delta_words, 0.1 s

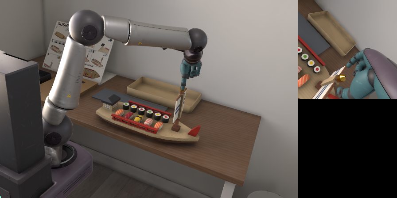R 183 458 1049, 0 100 1, 18 -1 98, 34, tips 15 13 124, 15 81 126, 7 44 75, -10 40 66, -21 39 60. Base. Camera 721, 5 46 89, 100 -10 0

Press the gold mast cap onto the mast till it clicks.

R left 18 up 45 near 11 open 1t500499500i500500500m500500500r500500499l500500500 B500500500
